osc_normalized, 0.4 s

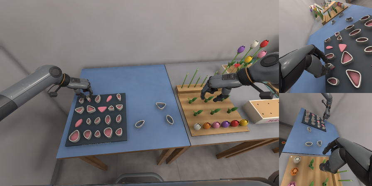R 436 -322 174, -2 0 -100, 45 89 0, 19, tips 16 22 124, 26 71 125, 6 44 75, -13 40 67. L 552 280 56, 2 -1 -100, -36 93 -1, 3, tips 17 -33 124, 25 -60 125, 6 -45 65, -13 -42 58. Base. Head -2 52. Camera 125 -2 617, 61 -2 -79, -3 -100 0

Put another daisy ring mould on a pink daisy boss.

[0.000, 0.000, 0.000, 0.000, 0.000, 0.000, 0.60, 0.000, 0.000, 0.000, 0.000, 0.000, 0.000, 0.000, 0.000, 0.000, 0.000, 0.000, 0.000, 0.002, 0.004, -0.109, -0.015, 0.001, 0.014, 1.00, 0.000, 0.000, 0.000, 0.000, 0.000, 0.000, 0.000, 0.000, 0.000, 0.000, 0.000, 0.000, 0.000, 0.000, 0.000, 0.000, 0.000]
